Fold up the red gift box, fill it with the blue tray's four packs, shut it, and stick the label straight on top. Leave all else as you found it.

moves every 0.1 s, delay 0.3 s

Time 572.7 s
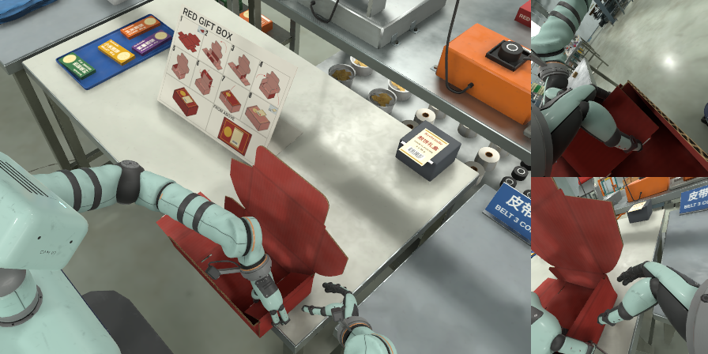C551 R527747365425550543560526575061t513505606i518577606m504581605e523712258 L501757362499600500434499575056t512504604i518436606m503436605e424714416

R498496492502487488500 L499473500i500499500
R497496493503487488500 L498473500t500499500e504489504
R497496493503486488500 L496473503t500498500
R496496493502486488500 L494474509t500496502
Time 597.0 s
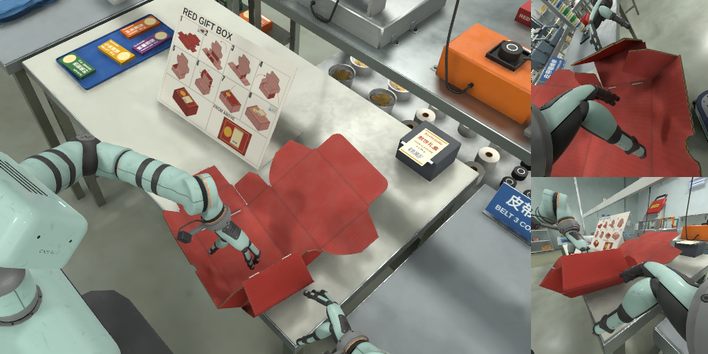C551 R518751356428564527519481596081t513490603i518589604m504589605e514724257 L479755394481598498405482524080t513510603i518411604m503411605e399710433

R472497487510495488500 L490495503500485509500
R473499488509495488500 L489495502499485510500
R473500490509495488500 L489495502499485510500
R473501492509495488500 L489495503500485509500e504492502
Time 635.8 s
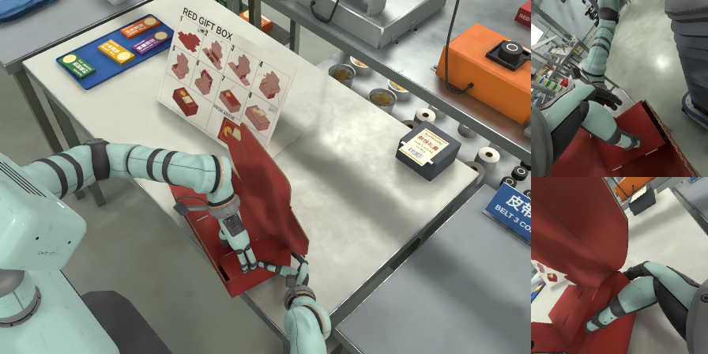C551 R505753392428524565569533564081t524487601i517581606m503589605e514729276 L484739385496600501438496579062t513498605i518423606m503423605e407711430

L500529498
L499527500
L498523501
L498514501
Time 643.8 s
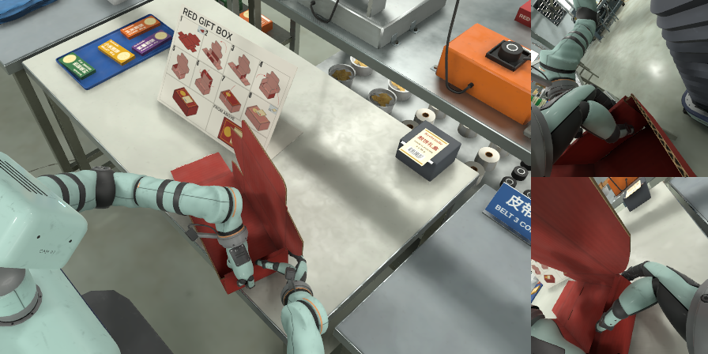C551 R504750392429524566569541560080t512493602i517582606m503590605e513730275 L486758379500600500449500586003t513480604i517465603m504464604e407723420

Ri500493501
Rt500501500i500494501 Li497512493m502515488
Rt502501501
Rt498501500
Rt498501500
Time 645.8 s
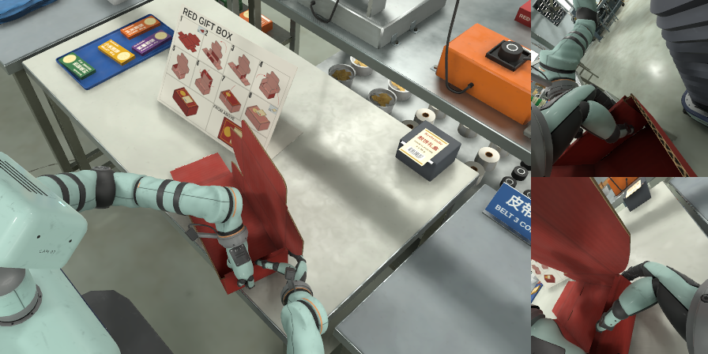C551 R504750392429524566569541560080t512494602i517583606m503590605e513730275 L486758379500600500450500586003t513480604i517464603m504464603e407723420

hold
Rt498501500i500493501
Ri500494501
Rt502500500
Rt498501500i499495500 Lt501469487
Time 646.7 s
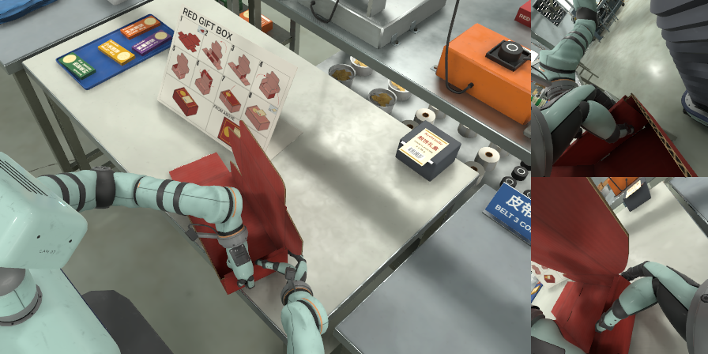C551 R504750392429524566569541560080t512493602i518581606m503590605e513730275 L486758379500600500450500586003t513480604i517464603m504464603e407723420

Rt498501500
hold
Rt498501500
Rt499501500
Rt500501500i499493501
Rt502500500
Rt498501500
Rt498501500i499492501
Rt499501500
hold
R497499499500501500500t502500501i499492502 Lt499474490i499509495m502515488
R494497499499504500500t498501500i499493501 Lt499477493i499508496m502513491
R494499500500505499500t498501500e490509499 Lt498479494i499507497m501511493
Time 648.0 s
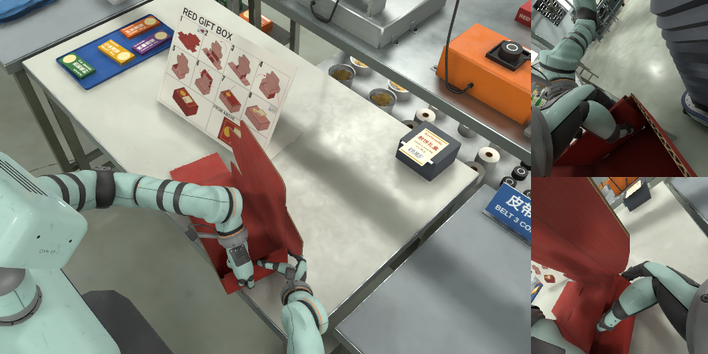C551 R504750392429524566569541560079t512494602i517581606m503590605e513730275 L486758379500600500450500586003t513480604i517464603m504464603e407723420

R496505501503503497500 Lt498481495m501510494
R497511501504500495500t500501500 Lt498482495i499506497m501509494
R498513501504500493500t499501500i500493501 L500498500t498482495i499504498m501508495
R497511501503500494500t492502500 Lt498482496i499503499m501507496
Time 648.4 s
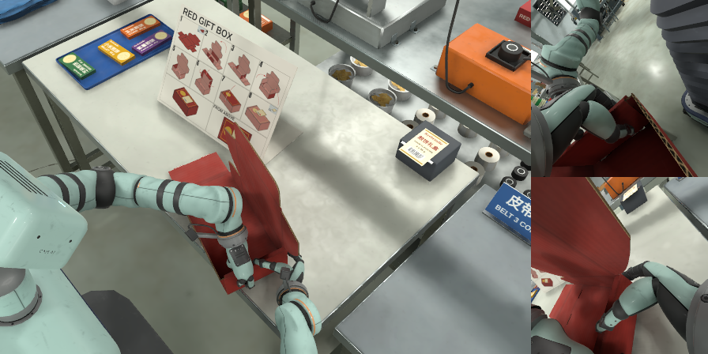C551 R503750393432524570572540557080t513493602i517581606m503590605e510732275 L486758379500600500449500586004t513481604i518465603m504464603e407723420

L500498500t498483496m501506496
hold
R496505501 Lt498482495
Ri498496501
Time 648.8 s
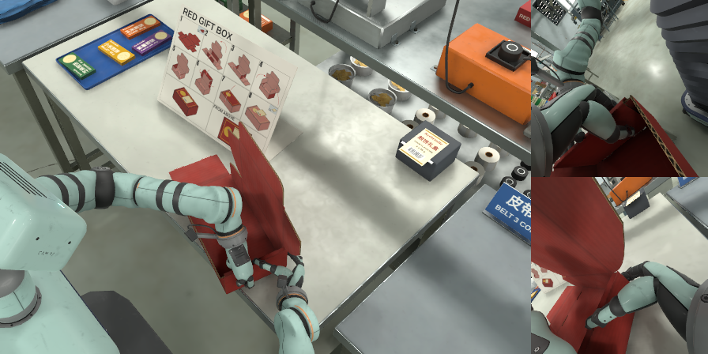C551 R503753393433524570574533559081t526490602i518579606m503590605e509733274 L486758379500600500449500586004t512482604i517466603m504465603e407723420

R496504501 Lt498483495
Lt498484496
Ri498496500
Ri498497500 Lt498483496m501505497
Ri498498500
hold
Ri499498500
Ri499498500
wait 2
Ri500497501
hold
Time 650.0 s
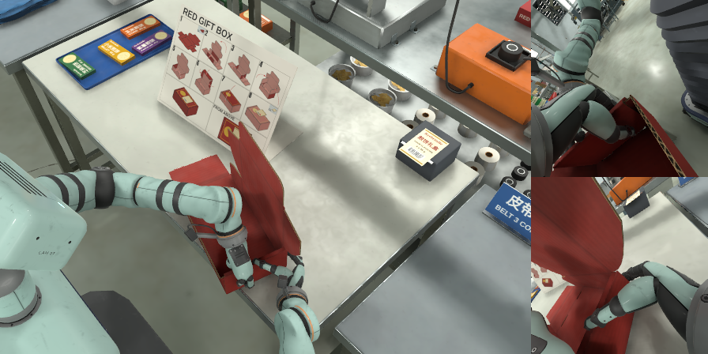C551 R503754393433524570574533559081t527489601i517580606m503590605e510733275 L486758379500600500449500586005t512482604i517465603m504465603e407723420

Ri500498500
Ri500499500
hold
hold
hold
hold
Ri499499500
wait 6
Ri500498500
hold
Ri500499500
hold
hold
Ri500498501
hold
Ri500497501
hold
Ri500498500
Ri500499500
hold
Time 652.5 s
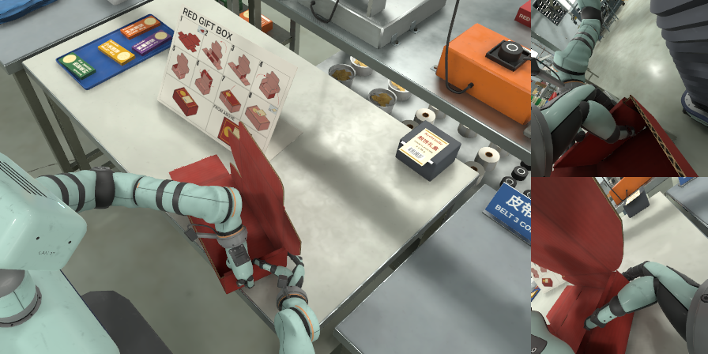C551 R503754393433524570574533559081t527488601i518580606m503590605e510733275 L486758379500600500449500586005t512482604i517465603m504465603e407723420

hold
Ri500499500
hold
hold
hold
Ri499499500
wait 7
Ri500498501
hold
hold
Ri500498500
Ri500499500
hold
hold
Ri500500499
hold
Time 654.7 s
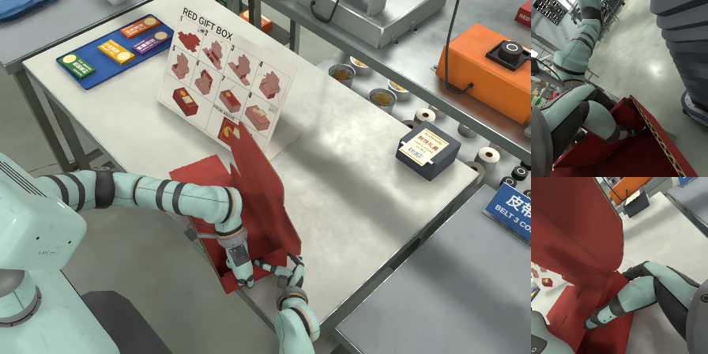C551 R503754393433524570574533559081t527489601i517581606m503590605e509733275 L486758379500600500449500586005t512482604i517465603m504465603e407723420

hold
Ri500498501
Ri500497502
Ri500496502
Ri500498500
Ri500499500
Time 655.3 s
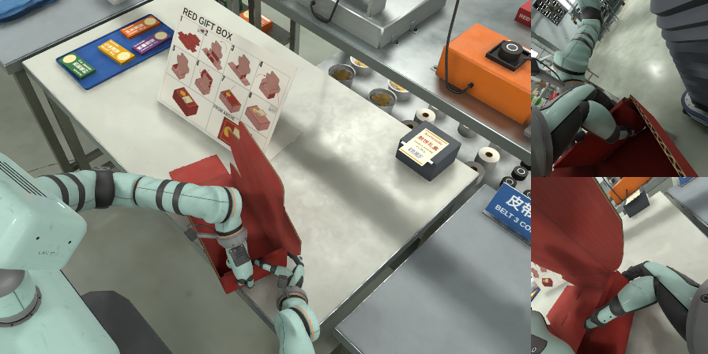C551 R503754393433524570574533559081t527489601i518581606m503590605e510733275 L486758379500600500449500586005t512482604i517465603m504465603e407723420

Ri500501499
hold
Ri499501499
Ri499502500
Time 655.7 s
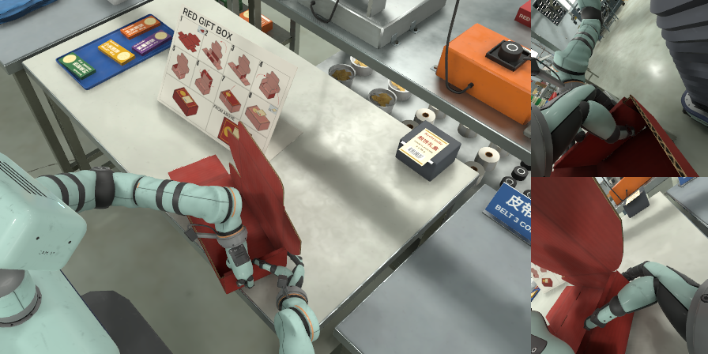C551 R503754393433524570574533559081t527488601i518580606m503590605e509733275 L486758379500600500449500586005t512482604i517465603m504465603e407723420

R496502501500501498500i500506499 Lt498478493i499506497m501508495
R495499502498500500500i501507499 L499498500t499473490i499509495m501509493
R496497501497499502500 L501499498i498508496m501510493
R501498497498497501500 L506498492500497500500t499470490
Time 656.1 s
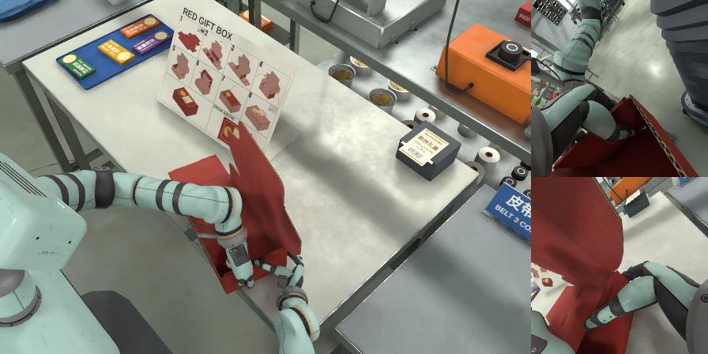C551 R503754393433524570574533559081t527489602i517582606m503590605e510733275 L486758379500600500449500586005t512482604i517465603m504465603e407723420

R506500492499495499500t489504500 L511498486500495500500m501510493
R509501489500494498500 L515498483500494500500i498507497
R510501488501494499500 L515498483500493500500t499471490
R510502488500494499500 L514498483499493499500e512505486
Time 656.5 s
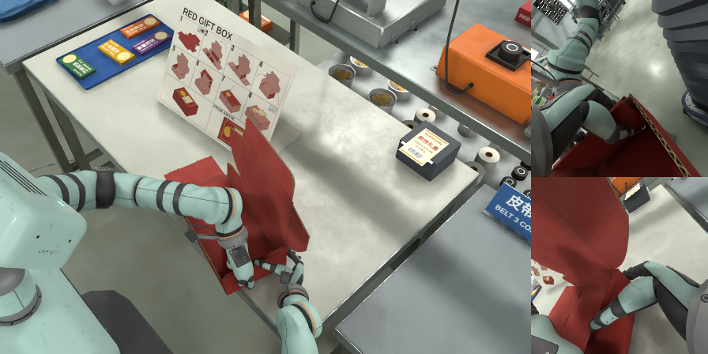C551 R503752392430524567570538560081t520491602i518589604m503591605e513731275 L487758378500600500447500585004t512482604i518465603m504465603e408723419

R510502488500494498500i499500500m500498500 L514498484500494499500
R510502488500493498500 L514498484500494499500t499471489m501511492
R509502489500493498500 L514498484500493500500
R509501489501493498500 L514498484500493500500
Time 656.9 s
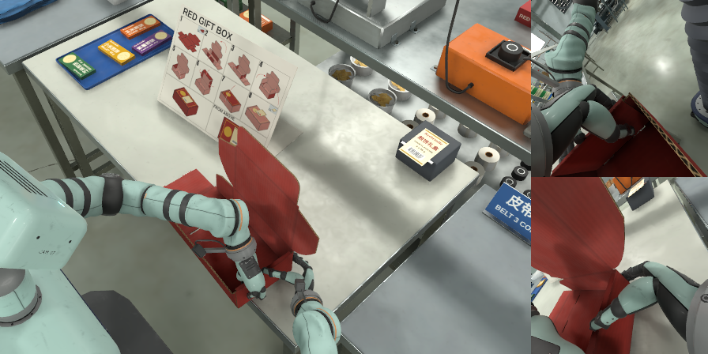C551 R507752387424523560564539566081t520491602i518589604m503591605e521722273 L493758371499600499439500579003t513481604i518464603m504465603e413725415

R510501488501493499500 L514498485500493499500
R509501488500494499500m500498501 L514498485500493499500t498472490m501512491
R507501489501494499500 L512498487500494499500
R504501494 L506498492
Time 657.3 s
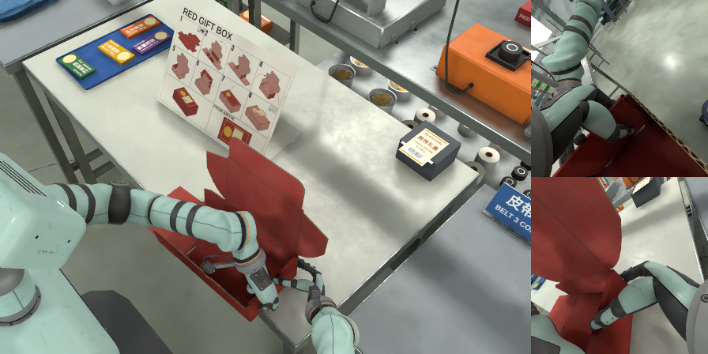C551 R512752382418524552557538573081t520491602i517589604m504590605e521721271 L499758365499600500431500573003t513480604i518464603m504465603e418725410

hold
Rm499498500 L499498500500500500500
hold
hold
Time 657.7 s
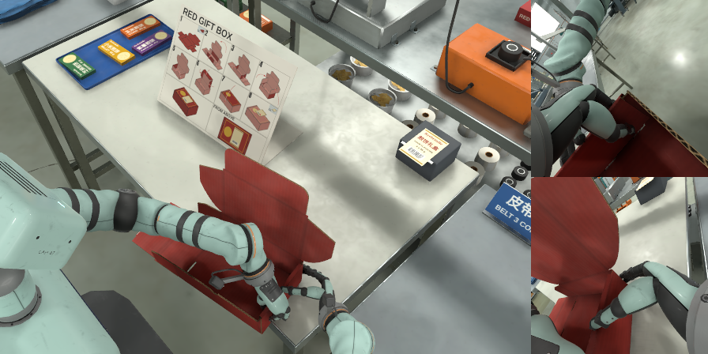C551 R515752378414523545551538577081t520492602i517589604m504590606e520721270 L504758359500600500426500567003t514480604i518464604m504465603e422725406

hold
hold
hold
Rm500499500
hold
hold
hold
Rm501499500
hold
hold
hold
hold
hold
hold
hold
Rm499500500
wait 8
Rm501500501
hold
hold
Rm500500499
hold
Lt497472489i498510495
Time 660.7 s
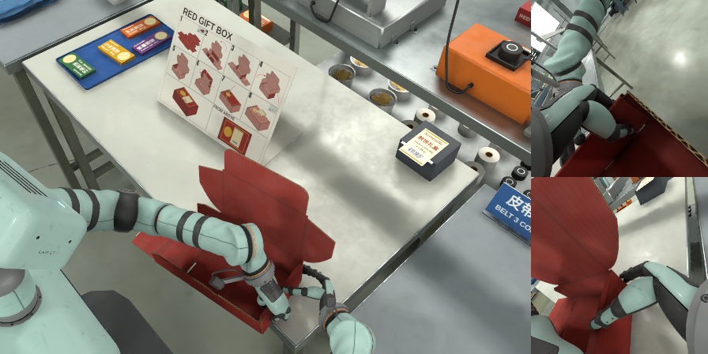C551 R515752378414523546551538577081t520491602i517589604m504590605e520721270 L504758359500600500426500567003t514480604i518463604m504465603e422725406

hold
hold
hold
hold
hold
Lt496473489i499511494
hold
hold
Lt496472490i498510495
hold
hold
hold
hold
L499498500
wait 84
R508495495498500498500
R519489489495500497500
R528485485493500496500t497500501
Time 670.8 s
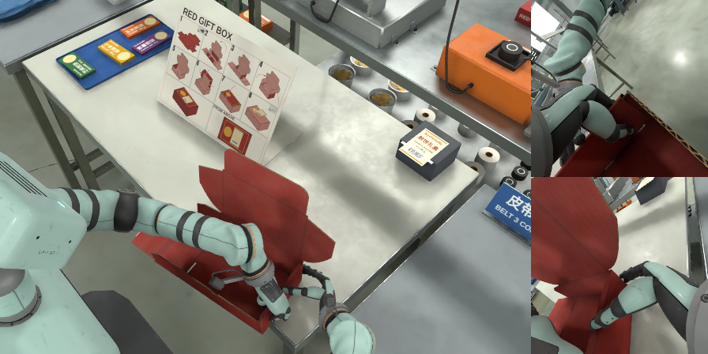C551 R515752378414523545551538577081t520491602i517589604m504590605e520721270 L504758359500600500426500567003t513480604i518464604m504465603e422725406

R530486483491499495500t501496501 L498498500500501500500
R519491488494499496500t503496501 L497498500500505500500
R506495496498500498500t500498500 L495498501500509500500
Rt500499500 L494499502500510500500
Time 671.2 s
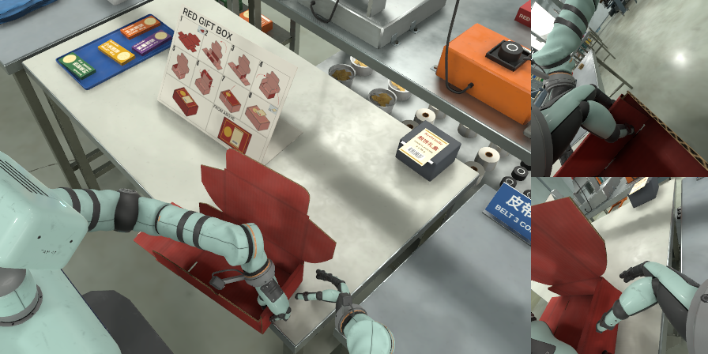C551 R525749373415531543553542574081t512493603i517589604m504590605e525715268 L504758359500600499426500567003t513480604i518464603m504465603e422725406

L494499502500510500500
L495498502500511500500
R498499500 L495498502500511500500
L495498502500511500500
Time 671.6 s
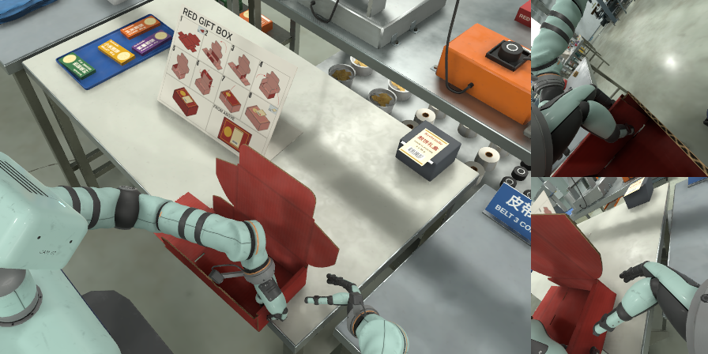C551 R528747371416535541554544572081t513490603i517589604m504590605e527711267 L502758360499600500434500576003t513480604i518464603m504465603e423724407

L495498502500510499500
L496498501499506499500
hold
hold
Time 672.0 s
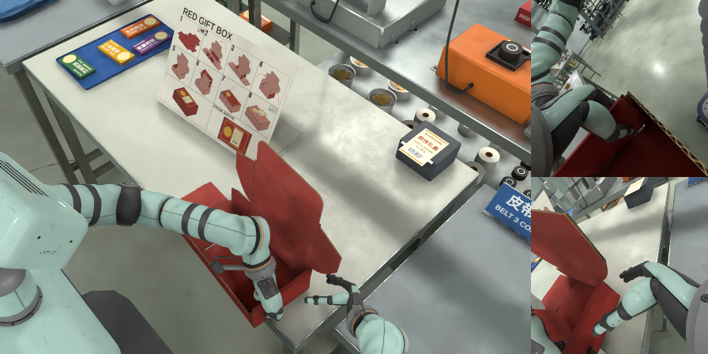C551 R528748371416535541554544572081t513489603i517589604m504590605e527711267 L501758361500600500448500585003t513480604i518464603m504465603e424723408

L499499500
Lt498472489
L500498499500497500500
L501498498500494500500
L501499497500492500500
L501498497500492500500
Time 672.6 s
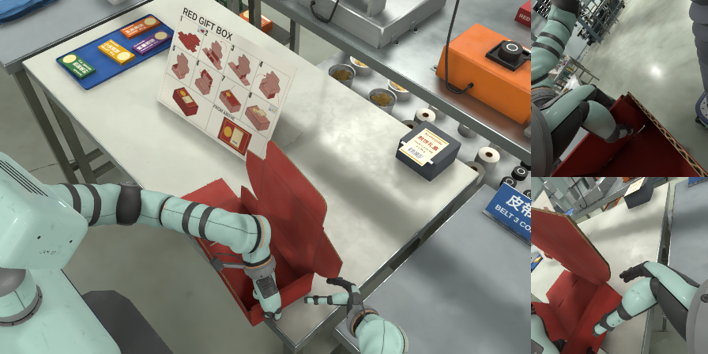C551 R528748371416535541554544572081t513489603i517589604m504590605e527711267 L500758361500600499451501587003t512480604i518464603m504465603e423722408

L501498497500493500500
L502498498500493500500
hold
hold
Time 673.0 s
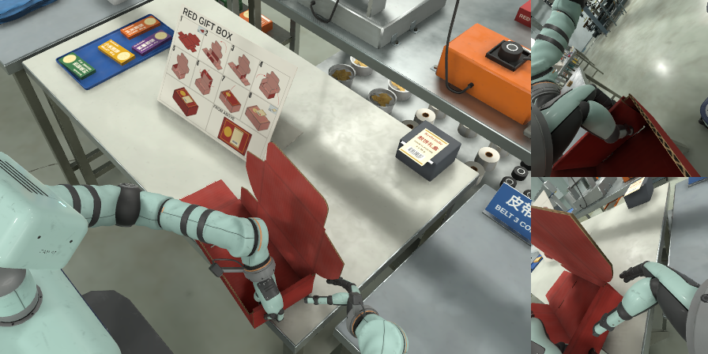C551 R528748371416535541554544572081t513489603i517589604m504590605e527711267 L501758360499600499442501581003t511480604i518464603m504464603e423723408

hold
L499499500500496499500t501472490i498508496
L500499499500493500500e498505496
L501498499500492500500
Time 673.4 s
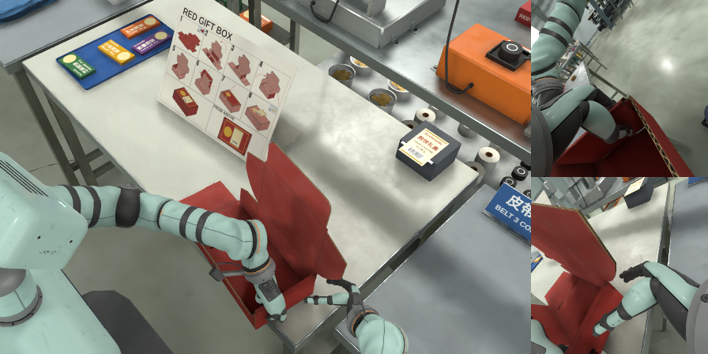C551 R528748371416535541554544572081t513489603i517589604m504590605e527711267 L502758359499600499437501577003t511480604i518465603m504464604e423723407

L501498500500492500500
L501498500500492500500
L501498500501493500500
L500498500501496499500
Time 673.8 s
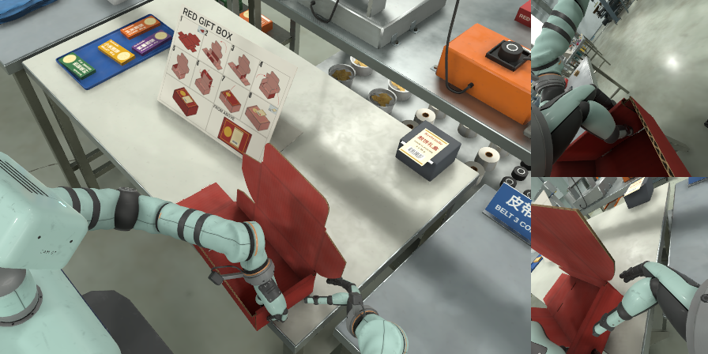C551 R528748371416535541554544572081t513489603i517589604m504590605e527711267 L503758359500600499430501572003t510480604i517465603m504463604e422725406

hold
L498499500
Lt502472490
hold
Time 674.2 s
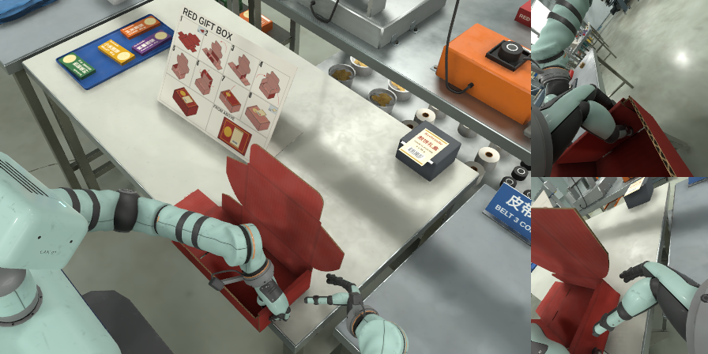C551 R528748371416535541554544572081t513489603i517589604m504590605e527711267 L504758359500600499424500565003t511480604i517464603m504464604e422726406

hold
R497498496502496496500t500505501i500495501m500494500 L498498501t501485496i500504498m501507495
R496497493503492492500 L497498502t499500500i500499500m500501500
R496497492503490491500t500505501i500495501m500494501 L496499502t500501500m500499500
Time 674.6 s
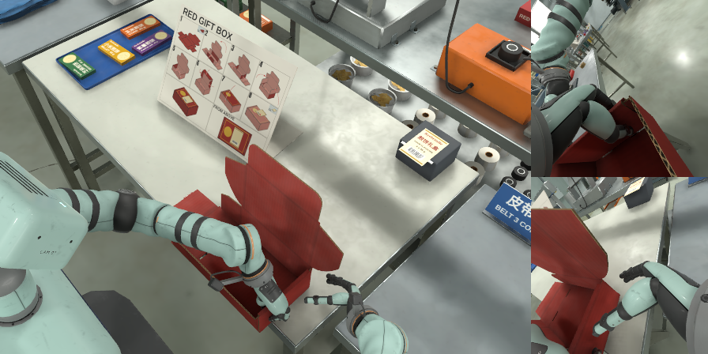C551 R528748371416535541554544572081t513489603i517589604m504590605e527711267 L504758359500600499424501565003t511480604i517464603m504464604e422726406

R495497492503490491500t500505501m500498501 L496499502t500501500i499499501m500499500
R495497492504490490500t500516502i500491502m500495501 L496498503t500501500i500498501m500498500
R496496493504490490500t500502500i500499500m500499500 L496498503t500501499i500498500m500498499
R496496493503490491500t500513501i500492501m500495500 L497499503t501504499i500487501m500488499
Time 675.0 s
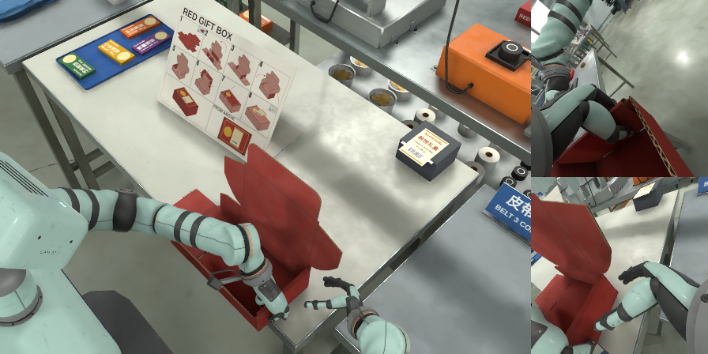C551 R527747368416541534550536579077t513494604i517584605m504584605e527711266 L503758360500600499424501565007t511482604i517463603m504462604e421726406

R496496493503490491500t500495499i501504499m500500499 L497497502t502508500i501474500m501478500
R495496493504489489500t500502500i501500500m500498500 L497486501t502513500i500466498m501474501
R495496493505488488500t500493499i500504499m500501500 L498475500t502518499i500475499m500477501
R495495493505487488500i500501499 L499470499t502521498i500482501m500481501
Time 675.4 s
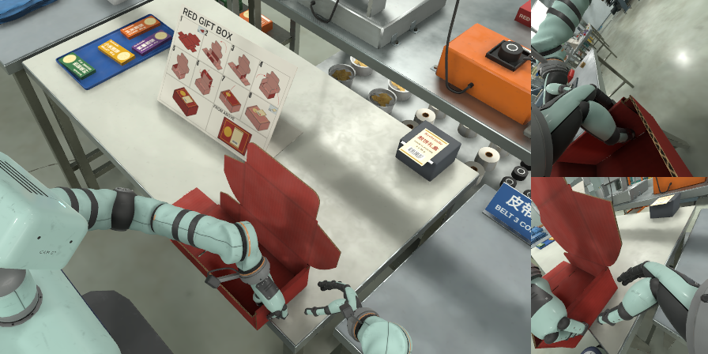C551 R526747365418550526543526587065t513502606i517579606m504581606e527710265 L502758361500600499424501565013t511486604i517461604m503459604e420726407

R495495494504487488500 L499470501t502521495i500486501m499483500
R495494495504487488500 L494473508t500508498i500487500m500483500
R495494496504487487500 L488476516t499498501i500491499
R494494497504487487500 L482484525501499499500i500495499e484496518
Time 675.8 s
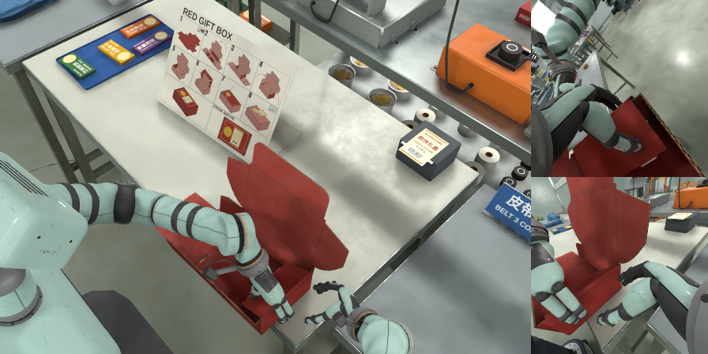C551 R525746361425564514528512595067t513500605i518580606m504580605e527710264 L502749361500600499424501565067t513507604i517425605m504427605e422722410

R494494497505487488500 L477493533t500496502m500498500e474501519
R495494497505487488500 L475496537501500499500e469500520
R495494498504487488500 L475497537502500498500e468499519
R495494498504487488500 L475498537502499498500t500499500e468498517
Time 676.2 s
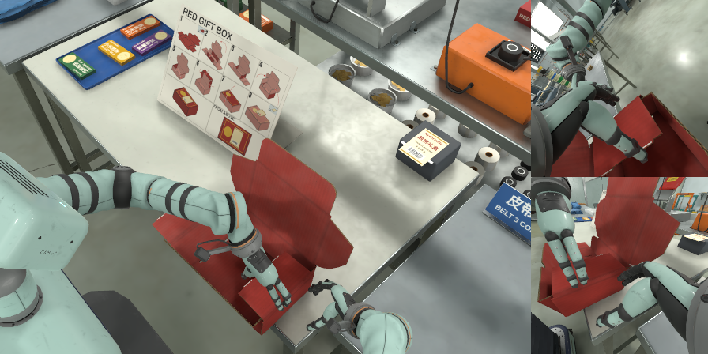C551 R523745359437577505510502599069t513499605i518580605m504580605e527709264 L497740368501600500423501564080t513513602i518411604m504411605e419718417

R495495499504487488500 L475498537502499499500e468497516
R495494500504487488500 L476498537502500499500e468496514
R495494500504487488500 L476499537502500499500e468496511
R494494501504487488500 L477499538502499499500t501500500
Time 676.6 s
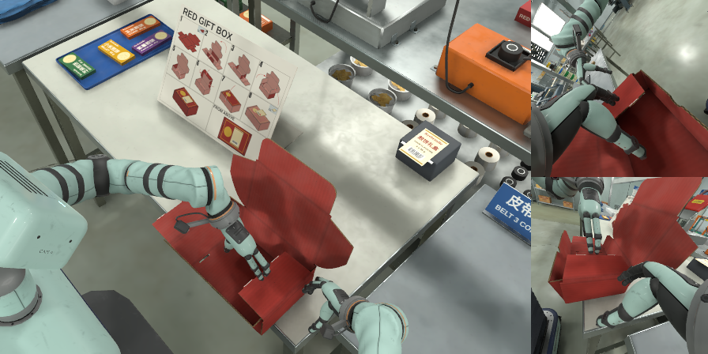C551 R522743358449586500493496600069t513499605i518580605m504580605e528708265 L488739382504600502423501564080t513511603i518411604m504410605e404718425

R494494502504487488500 L477499537502499498500
R495494502505487487500 L477499537t500501500
R495494502505487487500 L477500538502500499500
R495494503504487488500 L477500538502500499500t499500500e474496502
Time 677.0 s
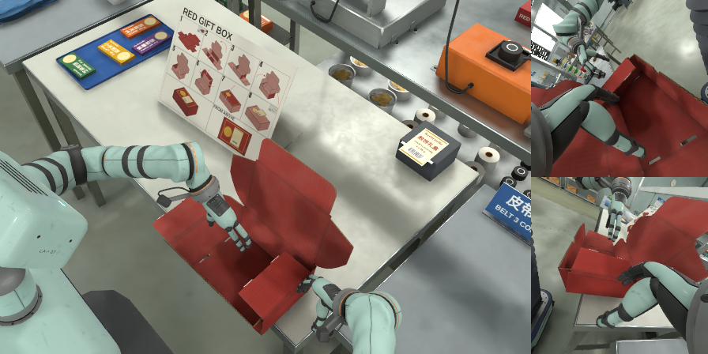C551 R521742358469595497469493595069t513499605i518580605m504580605e529707267 L477739401506600505423501563080t513510603i518411604m504410605e390716431

R494495505504487489500 L477501538502499499500
R486496512504488489500 L478501538502499498500
R476497520503490490500 L478501537
R468499527501494494500 L478502538502499499500
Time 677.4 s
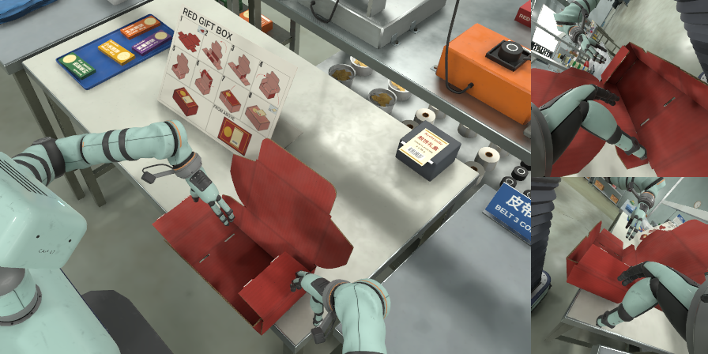C551 R520740359488599500450494586069t513499605i518580605m504580605e530706269 L467739418509599507422502563080t513511603i518411604m504410605e376714433

R463501531 L479502538502499498500
R460502533 L479502538502500498500
R463501530501500500500 L480502535502500499500e492499499
R477500518 L487501521
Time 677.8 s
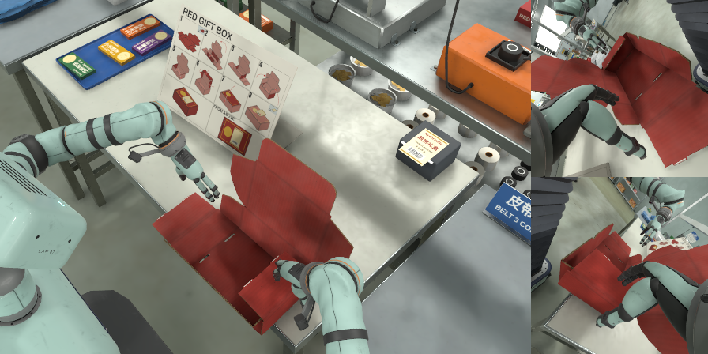C551 R511739368502600503437499578069t513499605i518580605m504580605e530707278 L457741435511599510422503562080t513510603i518411604m504410605e366711433

R492499505 L496499505501499500500
hold
hold
hold
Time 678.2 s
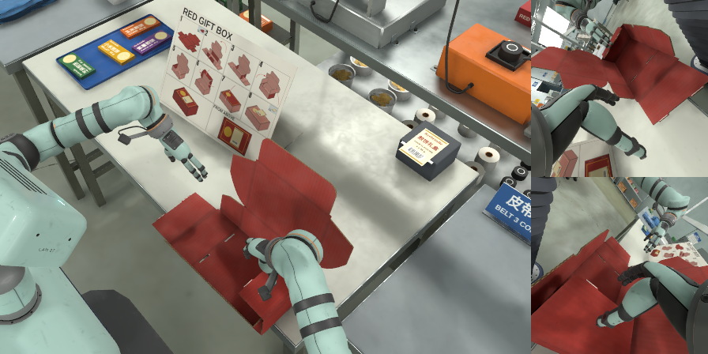C551 R497741380502600503437499578069t513499605i518580605m504580605e528711292 L450742450513598511422504562080t513510603i518411604m504410605e362710433

hold
R500499499 L500499499
R501499499 L501499498
hold
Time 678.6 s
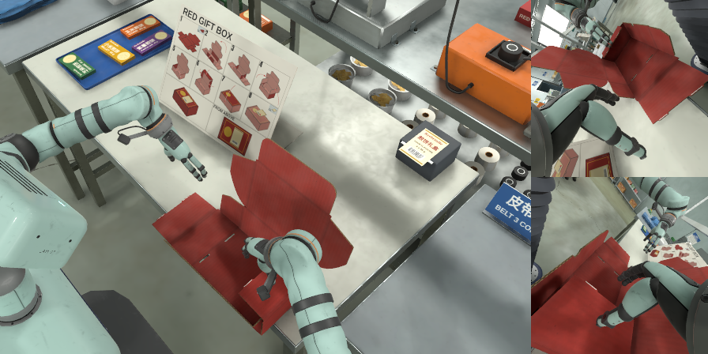C551 R497740380502600503437499578069t513499605i518580605m504580605e528711293 L450742450513598512421503562080t513510603i518411604m504410605e362710432

hold
hold
hold
R516497484500499500500t500493499i500506500m500507500 L502498487t500490501i500505501m500506500
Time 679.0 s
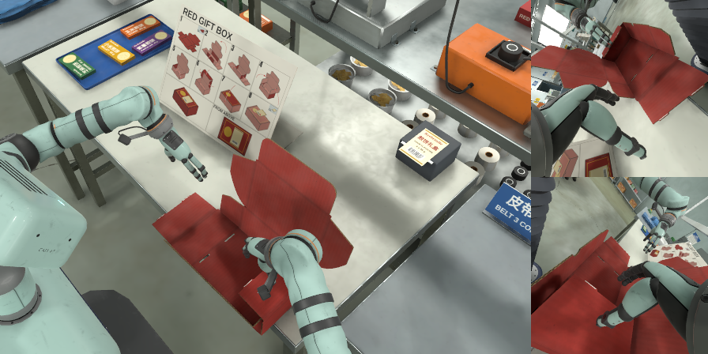C551 R497741380502600503437499578069t513499605i518580605m504580605e528711292 L450742450513598512421503562080t513510603i518411604m504410605e362710432

R533496470t500491499m500509500e506494468 L506498476499501501500i500511501m500511500
R538495464i500507499e505493463 L508497471i500506501m500512500
R538496465500500501500t500496499e504491466 L508497471499501501500t500495500i500504500m500505500
R535497470498502504500e502491472 L506498472499501502500i500501500m500499500
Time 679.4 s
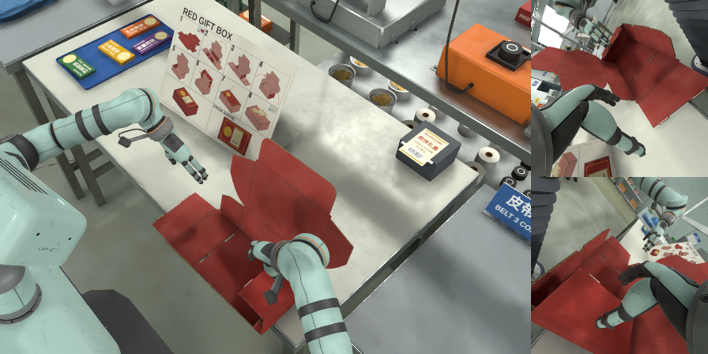C551 R502740376502600503437499577077t513495605i518585605m504584606e529710289 L451742446513598512421503562078t513505604i517415605m504414605e362711432

R529498476497506507500e501492479 L506499473t500489501i500507501m500502500
R518500487496510510500 L507498474498501501500t500499500i500501500m500502500
R508502496495512512500 L507498473t500497500i500501500m500501500
R505502500495512512500 L507498473499501501500t500504500i500500499m500501500
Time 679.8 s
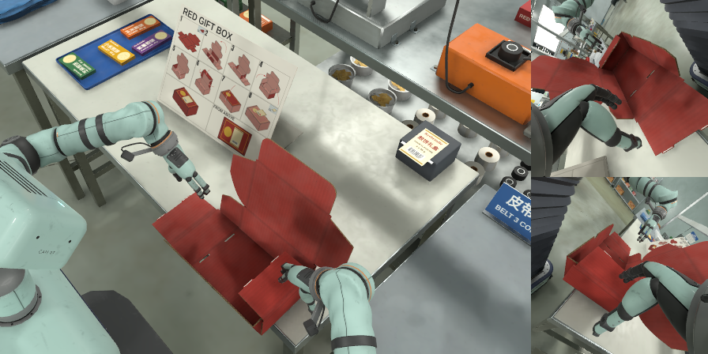C551 R518739362497600502438497579081t513489603i518588605m504589606e530706274 L454742434511599511422502563065t513498604i517421606m504421605e363711432

R504502500495513512500 L506498473499501501500
R503502499495513512500 L506498473499501501500
R503502499495513512500 L506498473498501501500
R504502499495513512500 L507498473
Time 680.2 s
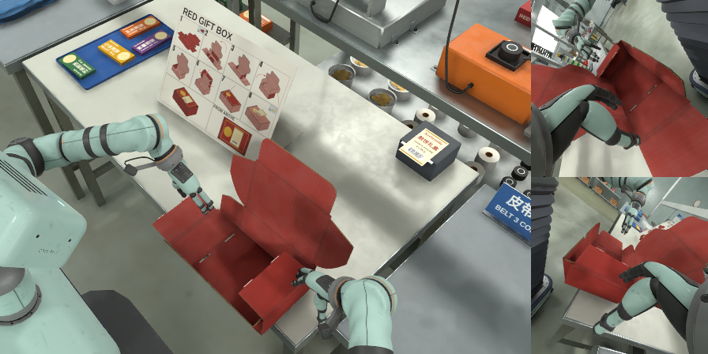C551 R521740360479598497454493589081t513489603i518588605m504589606e530705271 L457742422509599509423501564060t513496605i517424605m504423605e366713432

R505502499496512511500 L507498473499500501500e514508497
R505503499496512512500 L506498473499501501500
R504503500495513512500 L506498473498501501500
R503503500495513512500 L506498473
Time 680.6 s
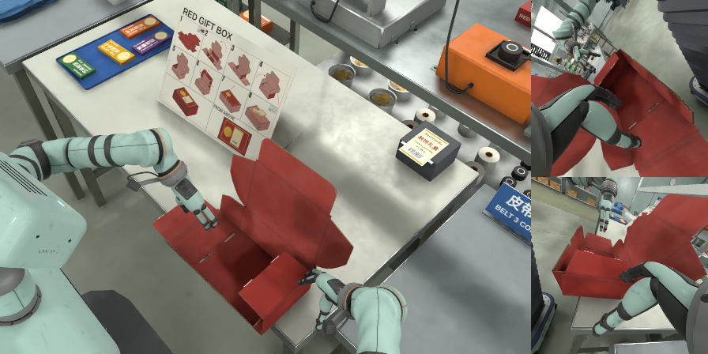C551 R523741360461592496474493596081t513489603i518588605m504589606e530706270 L461741410508599507423501564062t513498605i517424605m504423605e370714432

R504502500496513512500 L507498473499501501500
R504502500496513512500 L507498473499501501500
R504503501495512512500 L506498473499501501500
R503503502495512512500 L506498473499501501500
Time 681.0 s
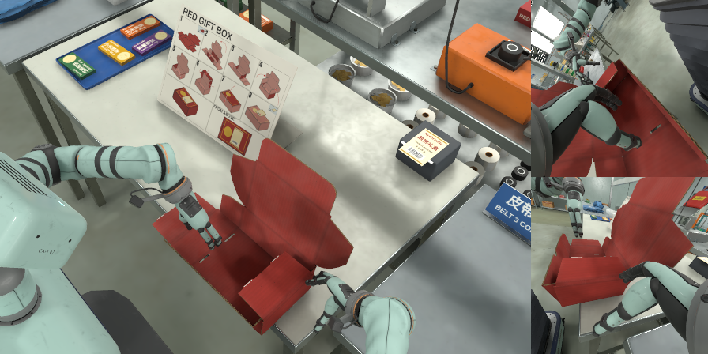C551 R524743360444583499494497600081t513489603i518588605m504589606e529707269 L464741399506600505424501565062t513498605i517424605m504423605e376717431

R503503502496513512500 L506498474498501501500e520508493
R502503503496513512500 L506498473
R502502503496512512500 L506498473499501501500
R502502504495512512500 L506498473499501501500
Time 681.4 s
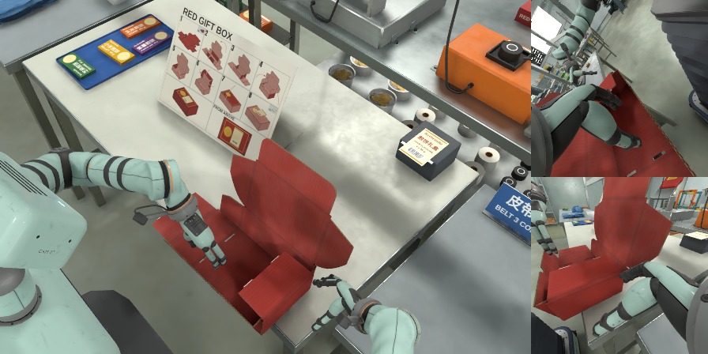C551 R526744361430571506513505599081t513489603i518588605m504589606e529708268 L467741387504600504425500566062t513498605i517424605m504423605e385719430

R502502505495513512500 L507498473499501501500
R501502506496513512500 L506498473498501501500
R500502507496512512500 L506498474
R499502508496512512500 L506500475499500501500e518507487
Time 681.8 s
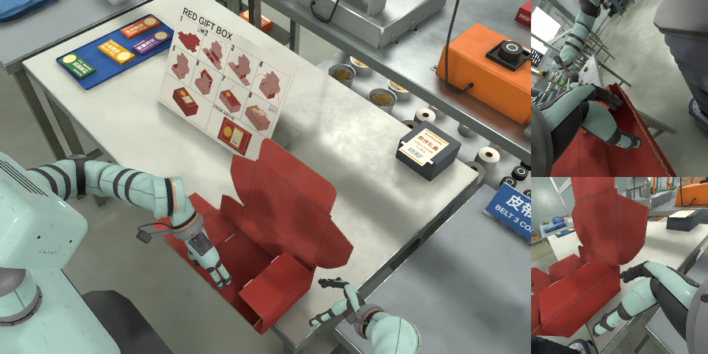C551 R527746363419557516530517594081t513489603i518588605m504589606e528709267 L470741375502600502426500567062t513498605i517424605m504423605e394721427

R499502510495512513500 L505502477499500501500
R498501511495512513500 L504507484
R497501512496511512500 L503511491
R492501515496509510500 L501512496
